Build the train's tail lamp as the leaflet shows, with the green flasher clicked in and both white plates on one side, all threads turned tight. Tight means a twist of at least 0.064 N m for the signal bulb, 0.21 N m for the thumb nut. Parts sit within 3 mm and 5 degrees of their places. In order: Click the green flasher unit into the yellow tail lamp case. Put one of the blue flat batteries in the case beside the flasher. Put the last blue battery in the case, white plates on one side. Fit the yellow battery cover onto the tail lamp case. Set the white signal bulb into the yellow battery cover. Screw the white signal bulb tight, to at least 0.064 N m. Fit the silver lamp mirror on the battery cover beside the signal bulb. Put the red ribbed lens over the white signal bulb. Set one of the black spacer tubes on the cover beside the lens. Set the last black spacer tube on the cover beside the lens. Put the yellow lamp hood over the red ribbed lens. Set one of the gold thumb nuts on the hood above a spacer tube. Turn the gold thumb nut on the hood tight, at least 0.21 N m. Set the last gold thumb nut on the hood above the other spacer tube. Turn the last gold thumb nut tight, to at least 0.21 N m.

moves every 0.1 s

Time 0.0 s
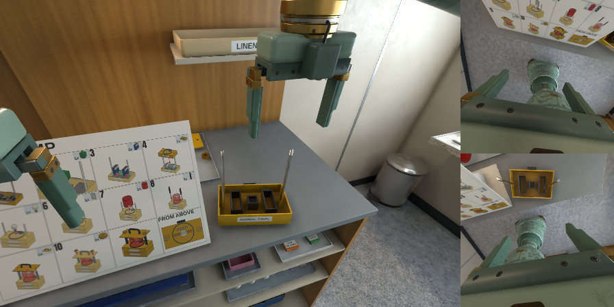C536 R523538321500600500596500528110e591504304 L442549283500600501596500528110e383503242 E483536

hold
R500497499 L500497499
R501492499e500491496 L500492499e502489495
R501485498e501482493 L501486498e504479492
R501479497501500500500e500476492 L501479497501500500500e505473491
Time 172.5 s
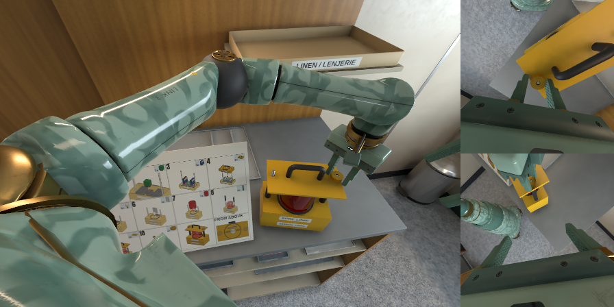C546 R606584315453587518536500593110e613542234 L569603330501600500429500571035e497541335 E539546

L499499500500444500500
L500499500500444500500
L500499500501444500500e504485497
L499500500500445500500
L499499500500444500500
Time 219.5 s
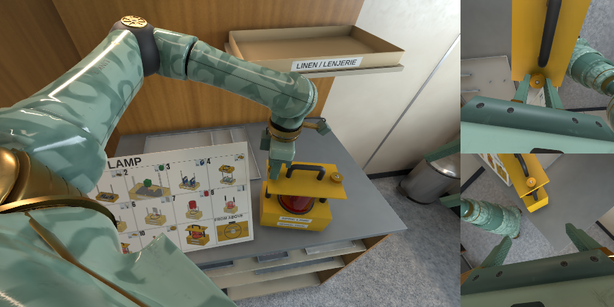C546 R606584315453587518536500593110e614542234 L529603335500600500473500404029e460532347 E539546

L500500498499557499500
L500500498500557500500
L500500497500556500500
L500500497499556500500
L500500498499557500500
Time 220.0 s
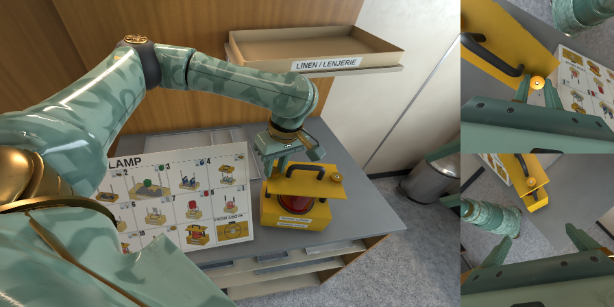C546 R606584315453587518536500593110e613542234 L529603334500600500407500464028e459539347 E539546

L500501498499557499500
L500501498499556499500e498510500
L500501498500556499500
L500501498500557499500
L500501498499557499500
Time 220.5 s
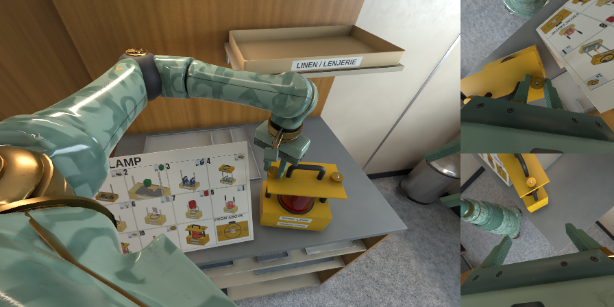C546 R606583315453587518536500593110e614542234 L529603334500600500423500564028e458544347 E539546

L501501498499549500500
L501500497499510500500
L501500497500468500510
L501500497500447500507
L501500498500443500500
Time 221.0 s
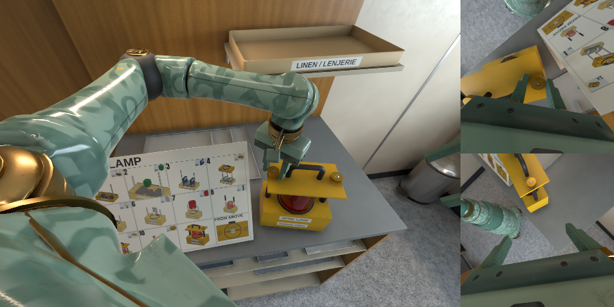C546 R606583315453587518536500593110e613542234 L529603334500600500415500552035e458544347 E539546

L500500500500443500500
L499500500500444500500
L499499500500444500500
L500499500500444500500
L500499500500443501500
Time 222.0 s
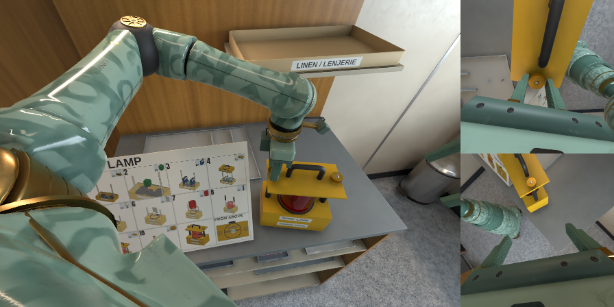C546 R606583315453587518536500593110e614542234 L529603334501600499487500401035e459532347 E539546

L500499499500444501500
L500500500500443500500
L499499500500444500500e503484498
L499499500500444500500
L500499500500444501500
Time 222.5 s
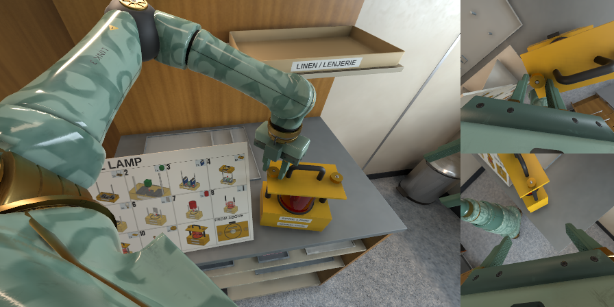C546 R606584315453587518536500593110e614542235 L529604334501600499585499447035e462524346 E539546

L499500499500444501500
L500499500501443500500
L500499500501444500500
L499499499500444500500
L499499499500447500500
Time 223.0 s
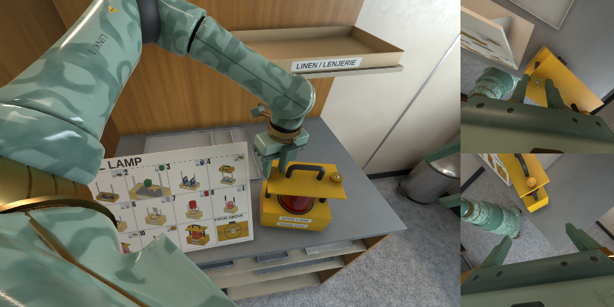C546 R606584315453587518536500593110e614542235 L529603334500600499589500546035e465517344 E539546

L500500500500466500500
L500500500
hold
hold
L499499499500523500489
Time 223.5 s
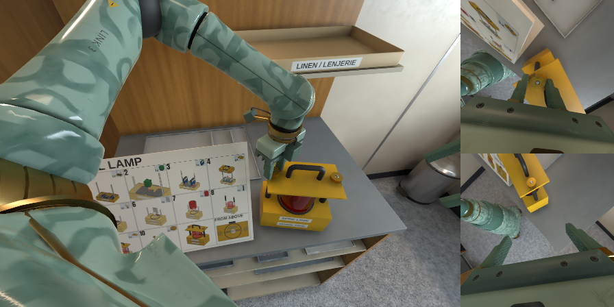C546 R606584315453587518536500593110e614542234 L529603334500600500580500560035e466514343 E539546

L500499499500546500500
L500500500500556500500
L499500499500557500500
L499500499499557500500
L500500499499556500500
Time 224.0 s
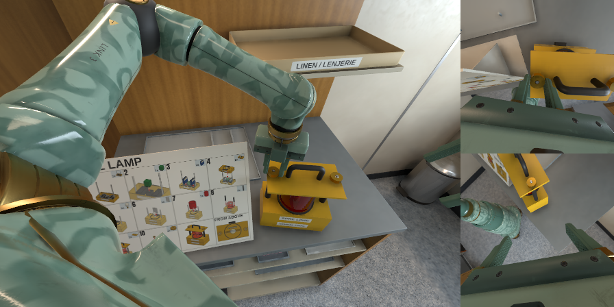C546 R606584315453587518536500593110e613542234 L529603334500600499593500463029e462522345 E539546

L500500499499556499500
L500500499500556499500
L500500499500556499500
L500500499500557500500
L500500498500557500500
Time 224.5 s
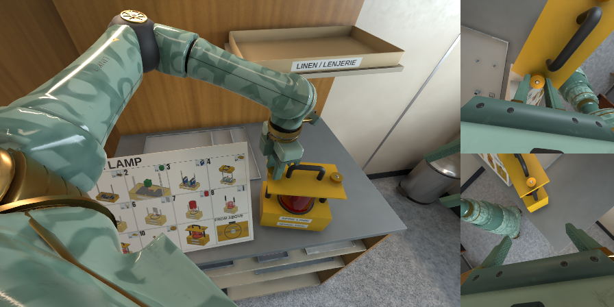C546 R606584315453587518536500593110e614542234 L529603335500600500515500401028e460530347 E539546

L501500498499557500500
L501501498499557500500
L500501498499556499500e497510501
L499501498500556499500
L500501498500557500500
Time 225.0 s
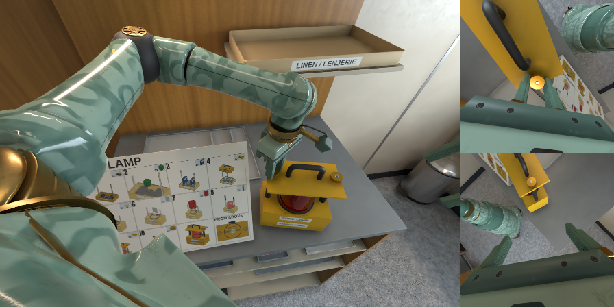C546 R606584315453587518536500593110e613542234 L529603334501600500422500438028e459535347 E539546

L500500498499557500500
L500500498499556500500
L500501498500556500500
L500501498500556499500
L500501498499557499500
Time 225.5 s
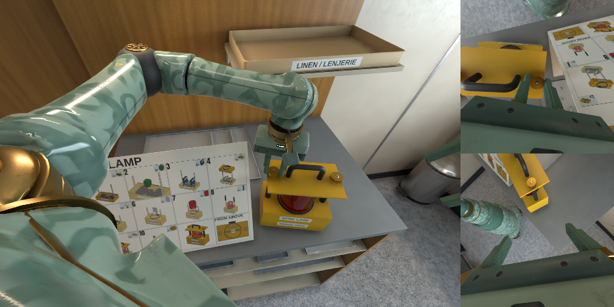C546 R606583315453587518536500593110e614542234 L529603334500600500407500536028e458542347 E539546

L500501498499556500500
L501501498499556500500
L501501497499549499500
L501501497499510499500
L501500497499469500510
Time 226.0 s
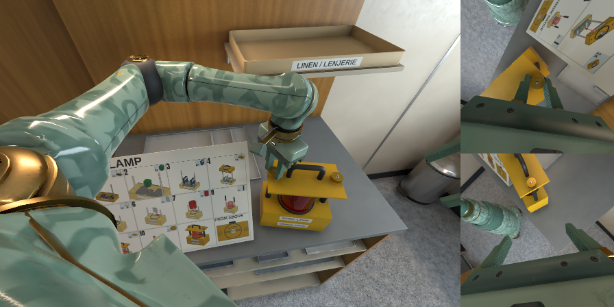C546 R606584315453587518536500593110e614542234 L529603334500600500443500582030e458547347 E539546

L501500497500447500507
L501500499500443500500
L500500500500443500500
L499500500500444500500
L499499499500444500500
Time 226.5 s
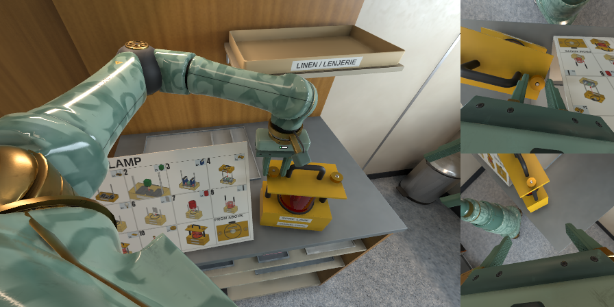C546 R606584315453587518536500593110e614542234 L529603334501600500400501492035e458541347 E539546

L500499500500443501500
L500499500500443501500
L500499500500444500500
L499499500500444500500
L499499500500444501500
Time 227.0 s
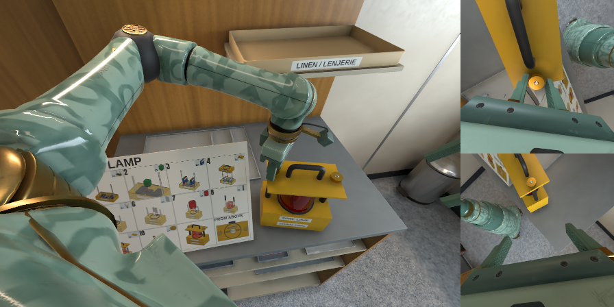C546 R606584315453587518536500593110e614542234 L529603334501600499448500415035e459535347 E539546

L500499500500444501500
L500500499500444500500
L500500499500444500500e504484498
L499499500500444501500
L499499500500444501500
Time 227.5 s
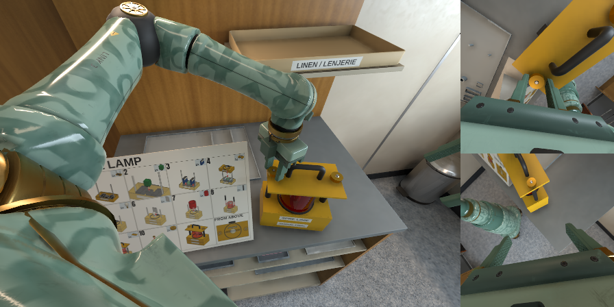C546 R606583315453587518536500593110e614542234 L529603334500600499548499412035e461527346 E539546

L499499500501444500500
L500499500501443500500
L500499500500444500500
L499500499500444500500
L499500499500444500500
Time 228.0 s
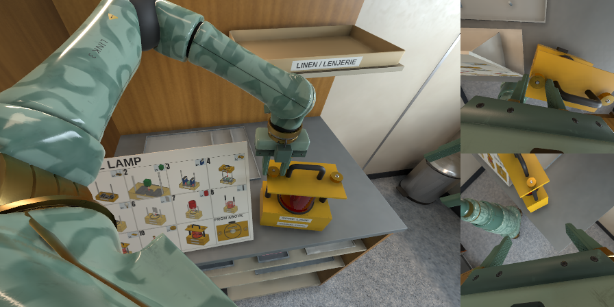C546 R606583315453587518536500593110e614542234 L529603334500600500600500507035e463520345 E539546

L500499500500444500500
L500499500500447500500
L499499499500467500500
L499499499500487500500
hold
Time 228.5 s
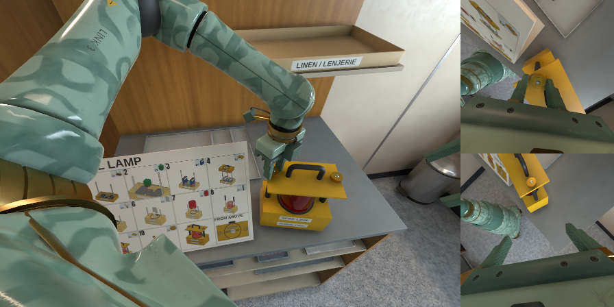C546 R606583315453587518536500593110e614542234 L529603334501600499577500564035e465514343 E539546

L500500500
L500500500500505500490
L500500499500524500500
L500500499500544500500
L499500499500554500500
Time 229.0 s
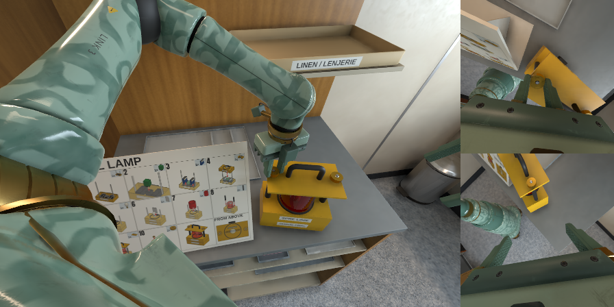C546 R606583315453587518536500593110e614542234 L529603334500600500597500525028e464517344 E539546

L499500499500557500500
L500500499499557500500
L500500499499557500500
L500500499499556499500
L500500499499556499500
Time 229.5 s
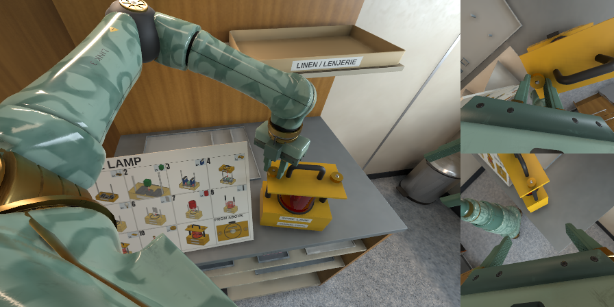C546 R606583315453587518536500593110e614542234 L529603334500600499570499428028e461525346 E539546

L500500499500556499500
L500500499500556499500
L501500498500557500500
L501500498500556500500
L501500498499556500500
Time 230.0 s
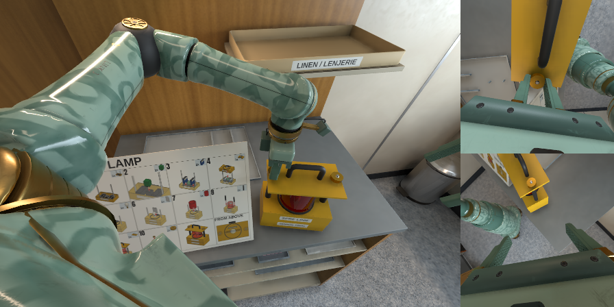C546 R606583314453587518536500593110e614542234 L529603334500600500474500404028e460532347 E539546

L501500498499557499500e497511501
L501500498499557499500
L501500497499557499500
L501500497499556500500
L501500497499556500500
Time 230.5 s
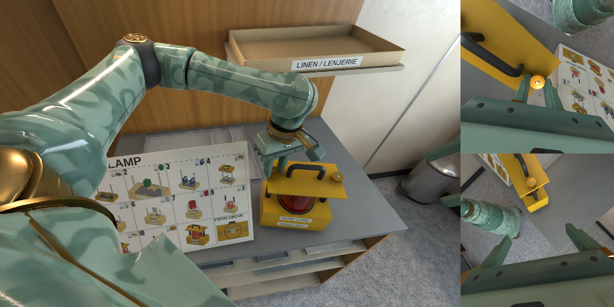C546 R606583314453587518536500593110e614542234 L529603334500600500403500474028e459538347 E539546

L501500497499556499500
L500500497499557499500
L500500497499557499500
L500500497499557499500
L500500497499556499500
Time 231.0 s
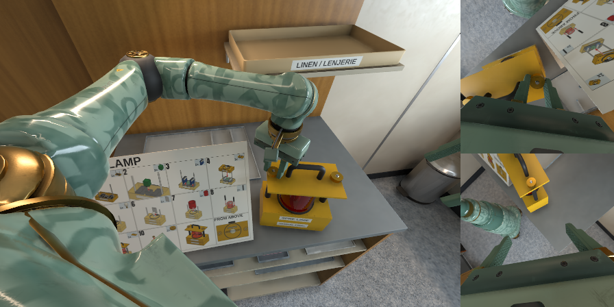C546 R606583314453587518536500593110e614542234 L529603335500600500423500564028e458545347 E539546

L500500497499549499500
L500500497499511500500
L500500497499468500510
L500500497500447500507
L500500497500443500500
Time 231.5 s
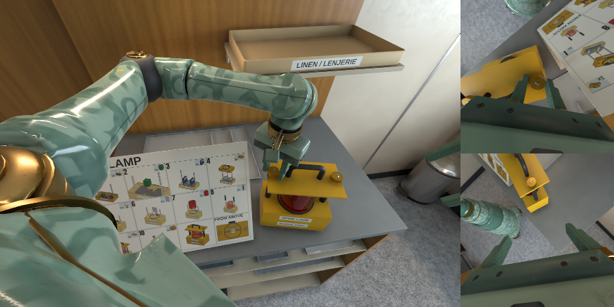C546 R606583314453587518536500593110e614542234 L529603334501600500415501553035e458545347 E539546

L500500499500443500500
L500500500500443501500
L500499500500444501500
L500499500500444500500
L500499500500443500500e500485500
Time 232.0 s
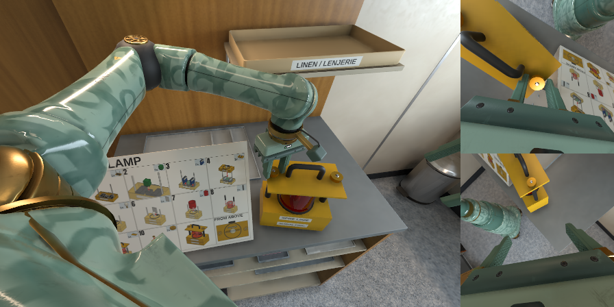C546 R606583314453587518536500593110e614542234 L529603334500600500408500462035e458539348 E539546

L499499500500443500500
L500499500500444501500
L500500499500444501500
L500499500500444500500
L499499500500444500500
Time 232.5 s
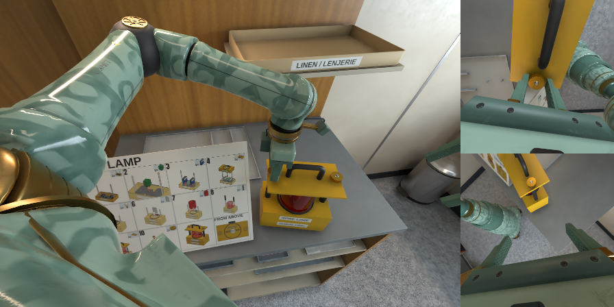C546 R606583315453587518536500593110e613542234 L529603334501600499497499400035e460532347 E539546

L499499499500444500500
L500499499500444501500
L500499500500444501500
L500500500500443500500
L499500500501444500500
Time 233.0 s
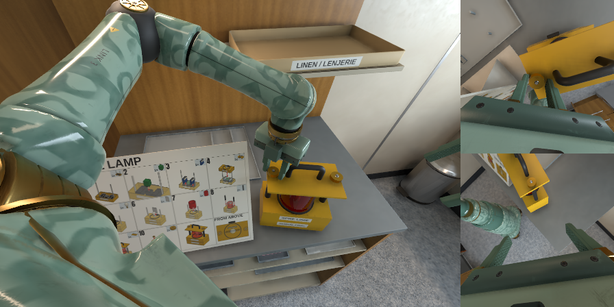C546 R606583315453587518536500593110e613542234 L529604334500600499579499439035e461525346 E539546

L499499500500444500500
L499499500500444500500
L500499499500444500500e506482495
L500499499500444501500
L499499500500447501500
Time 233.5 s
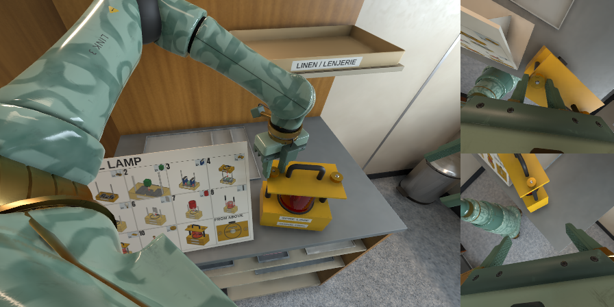C546 R606583315453587518536500593110e614542234 L529604334500600499593500538035e465517344 E539546

L499500500500467500500
L500499500500488500500
hold
hold
L500500499500524499490
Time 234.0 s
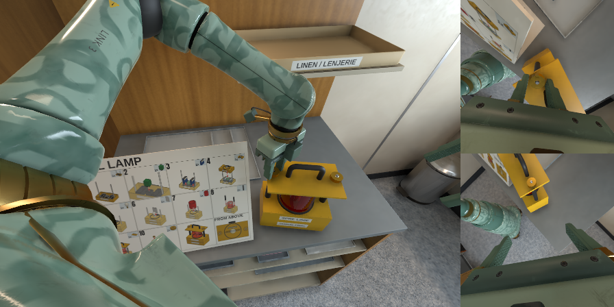C546 R606584315453587518536500593110e614542234 L529603334500600499577501563035e466514343 E539546

L499500499500547499500
L499500500500556499500
L499500500500556500500
L500500500500556500500
L500500500500556500500
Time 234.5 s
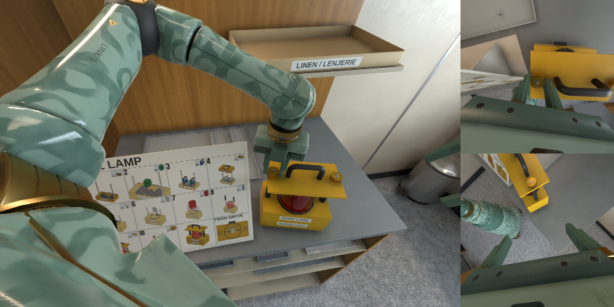C546 R606583315453587518536500593110e614542234 L529603334500600499593500463029e463522346 E539546

L500500500500556499500
L500500499500557499500
L501501499500556499500
L501501499499557500500
L501501499499557500500
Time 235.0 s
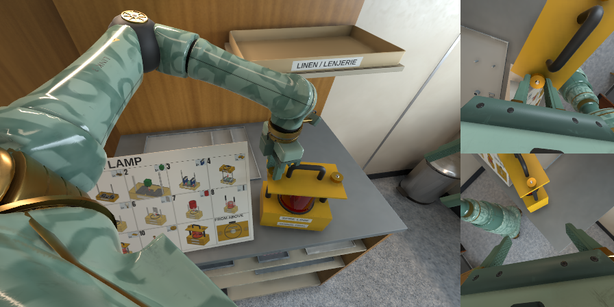C546 R606583315453587518536500593110e614542234 L529603335500600500514499401028e461530347 E539546

L501501498499556500500
L500501498500556499500
L500501498499557499500
L500501498499557500500
L500501498500556500500
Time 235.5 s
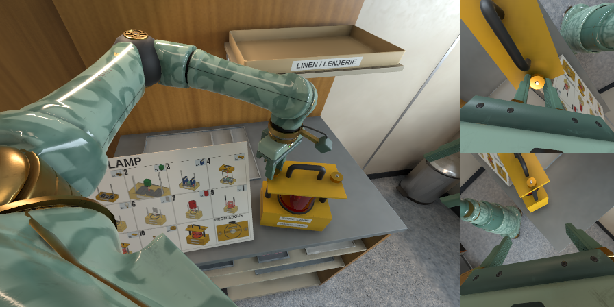C546 R606583315453587518536500593110e614542234 L529604335500600500421500438028e459537347 E539546

L500501498500556499500e499509500
L500501498499556499500
L500501498499557500500
L500501498499556500500
L501501498499556499500
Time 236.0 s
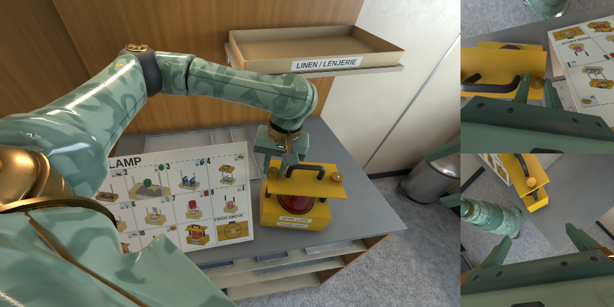C546 R606583315453587518536500593110e614542234 L529604335500600500407500536028e458542347 E539546

L501501498499556499500
L501501498500557499500
L501501497500550499500
L501501497499510500500
L501501497499468500510
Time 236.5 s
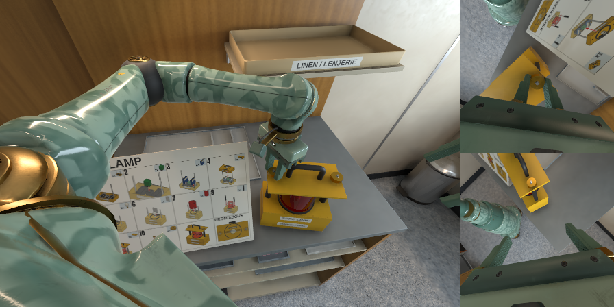C546 R606583315453587518536500593110e614542234 L529604335500600500443500582028e458547347 E539546

L501501497500448500507
L501501498500443500500
L500499499500442500500
L499499500500443500500
L500499500500443500500
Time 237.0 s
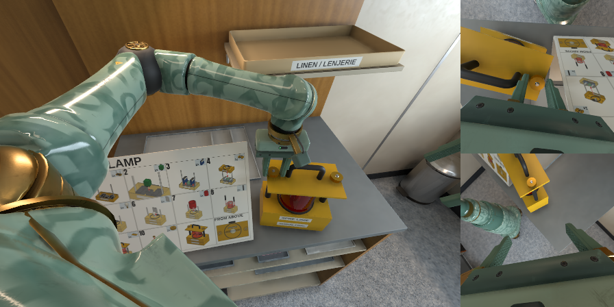C546 R606583315453587518536500593110e614542234 L529604334501600500400501492035e458541347 E539546

L500499500500443500500
L500499499500444501500
L500500499500444501500
L500500500500444500500
L500499500500443500500
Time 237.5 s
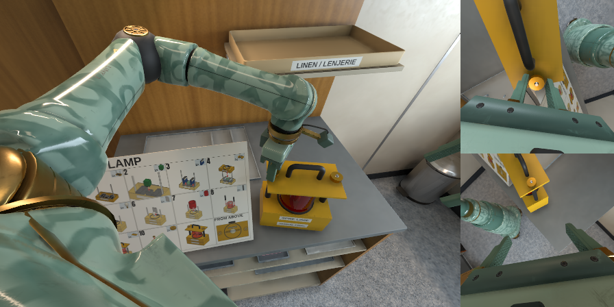C546 R606583315453587518536500593110e614542234 L529604334501600499457500410035e459535347 E539546

L499499500500443501500
L499499500500444501500
L500499500500444500500
L500499500500444500500
L499500500500444500500
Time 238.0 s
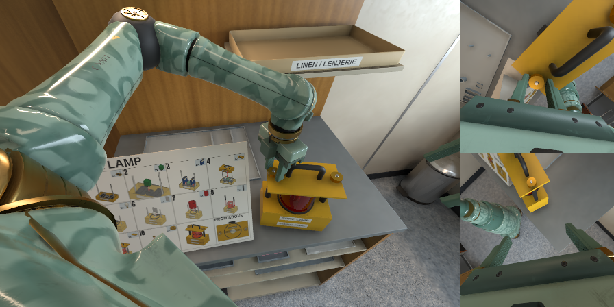C546 R606583315453587518536500593110e614542234 L529604334501600499556499417035e461529347 E539546

Re500499500 L499500500500444501500e505483497
L499499499500443501500
L500499499501443500500
L500499499501444500500
L499499500500444500500
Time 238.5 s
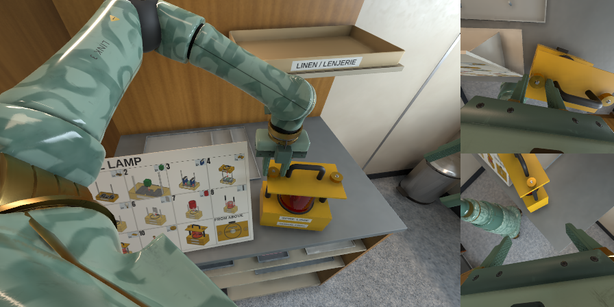C546 R606584315453587518536500593110e614542234 L529604334500600500600500507035e464520345 E539546

L499499500500444500500
L499500500500447500500
L500500499500467500500
L500499499500487500500
hold
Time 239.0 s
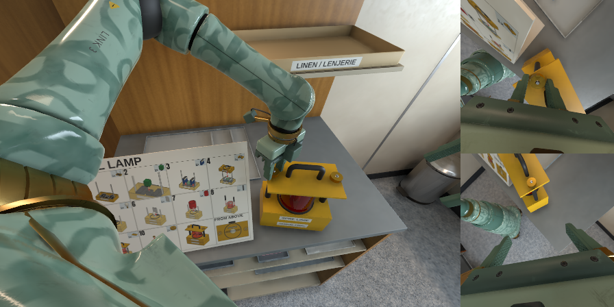C546 R606584315453587518536500593110e614542234 L529604334500600500577500563035e466515343 E539546

hold
L500500500500523500466
L500500500500544500500
L499500500500552500500
L500500500500552500500
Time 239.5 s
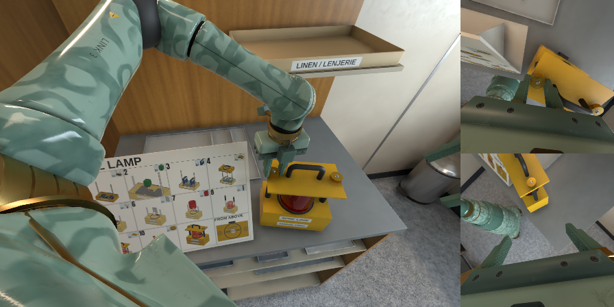C546 R606584315453587518536500593110e614542234 L529604334500600500598500518029e464519344 E539546

L500500500499552499500
L500500500499552499500
L500500500500553500500
L500500499500553499500
L501500499500553499500
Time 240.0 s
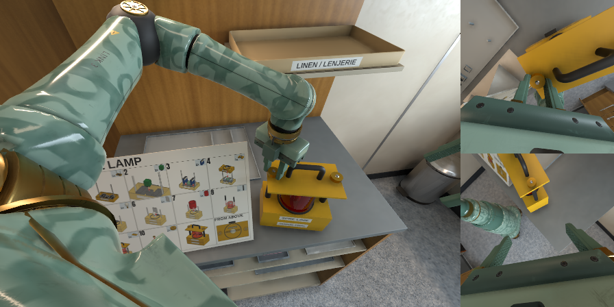C546 R606584315453587518536500593110e614542234 L529604334500600500563500422029e461527346 E539546

L501500499500552499500
L501500499500552499500
L501500499499551500500
L501500499499541500500
L501500498499531499500
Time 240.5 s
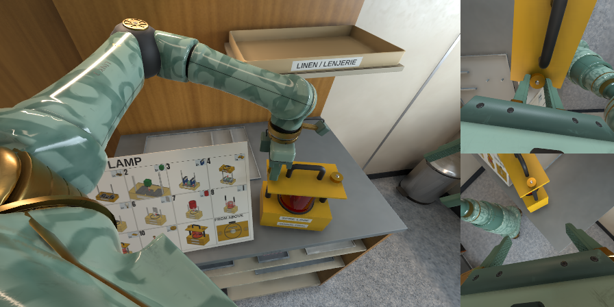C546 R606584315453587518536500593110e614542234 L529604335500600500483500401029e460533347 E539546

L501500498499526499500
L501500498500524499500
L501500498500518500500
L499499499500491500500
L499499500500485500500
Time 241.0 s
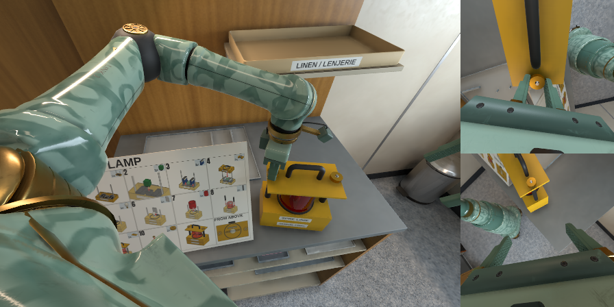C546 R606584315453587518536500593110e613542234 L529604335500600500463500407029e459535347 E539546

hold
hold
hold
L499499500500504500500
L499499500500508500500
L499499500500510500500
